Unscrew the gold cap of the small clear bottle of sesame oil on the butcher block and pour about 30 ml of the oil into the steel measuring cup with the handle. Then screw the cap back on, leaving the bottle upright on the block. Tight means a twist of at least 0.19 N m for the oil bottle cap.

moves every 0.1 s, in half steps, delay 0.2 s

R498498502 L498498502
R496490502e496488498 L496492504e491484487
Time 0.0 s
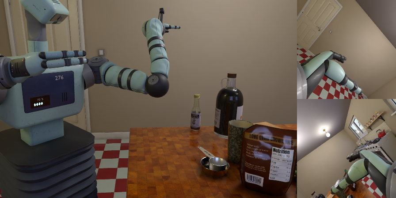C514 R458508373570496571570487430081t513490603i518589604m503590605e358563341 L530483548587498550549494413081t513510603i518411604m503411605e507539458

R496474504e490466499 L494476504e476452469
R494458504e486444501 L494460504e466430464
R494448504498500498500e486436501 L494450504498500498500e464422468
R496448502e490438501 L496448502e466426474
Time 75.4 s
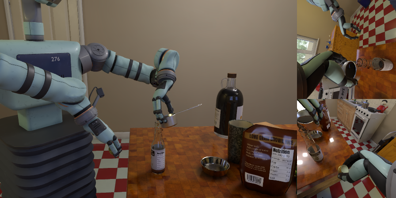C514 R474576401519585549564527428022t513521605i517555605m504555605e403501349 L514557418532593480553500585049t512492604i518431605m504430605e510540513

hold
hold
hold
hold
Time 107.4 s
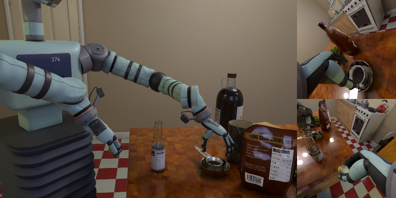C514 R474576401519585549564527428021t512521604i517555605m504555605e403501349 L556589422500600500407500537063t512499605i517424605m503423605e510543503

L467480514472498508500i500494499
L463476516471498510500i500497499
L461476516469498512500
L459478517467496512500
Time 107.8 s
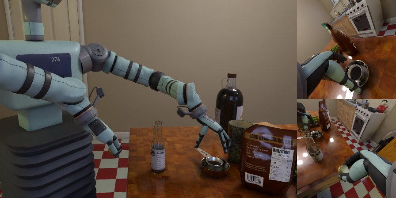C514 R474576401519585549565527428021t512521604i517555605m504555605e403501349 L551585425495598483406502535081t512510603i518412605m503411606e509544514

L459478517467496512500
L459478517469498512500
L459478515469498510500
L459482517467498510500
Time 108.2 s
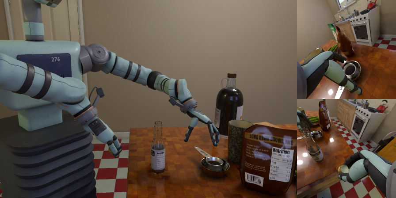C514 R474576402519585549565527428021t512521604i517555605m504555605e403501349 L542580428488591459405502532081t512511603i517413605m503411606e505545527

L457484517467498512500
L455486517467496512500
L451492517467496510500
L441506522469498510500
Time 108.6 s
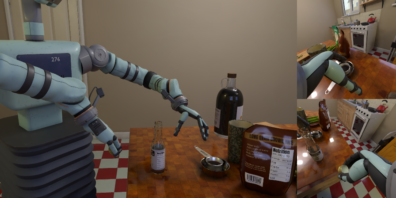C514 R474576402519585549565527428021t512521604i517555605m504555605e403501349 L534577430482579441405502531081t512511603i517413605m503411606e500547535

L433516524469498510500
L433520522471498510500
L437518518474498508500
L453512513482498505500
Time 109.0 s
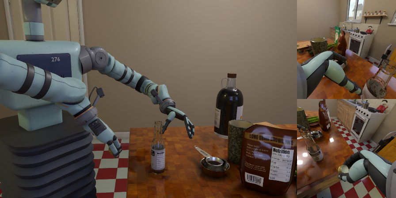C514 R474576401519585549565527428021t512521604i517555605m504555605e403501349 L522577434478560423404501528081t512511603i517413605m503411606e488555546

L470506508488500505500
L486502503
hold
hold
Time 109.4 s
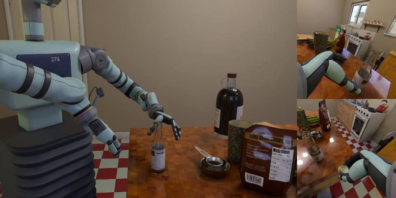C514 R474576402519585549564527428021t512521604i517555605m504555605e403501349 L512580438477547415404500527081t512511603i517413605m503411606e475564551

hold
L496496500
hold
hold
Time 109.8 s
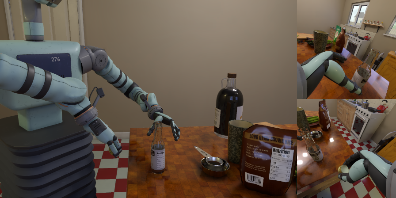C514 R474576402519585549564527428021t512521604i517555605m504555605e403501349 L512581438476547415404500527081t512511603i517413605m503411606e475563551

hold
hold
hold
hold
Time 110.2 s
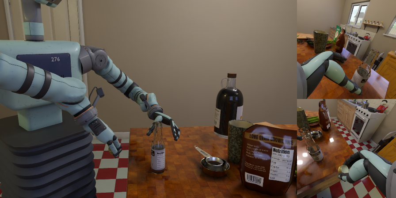C514 R474576402519585549564527428021t512521604i517555605m504555605e403501349 L512580438476547415404500527081t512511603i517413605m503411606e475563551

hold
L493504484t500493502i500502501m500502500
L488514469t500490502i500505501m500504500
L483522453t500491501i500504500m500504500
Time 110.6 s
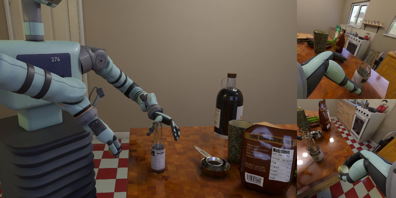C514 R474576402519585549564527428021t512521604i517555605m504555605e403501349 L512580438476547415404500527081t512511603i517413605m503411606e475563551

L480526443i500503500m500504500
L483526445t500497500i500503500m500504500
L485524453t500496500i500504500m500504500
L485520459i500504500m500505500
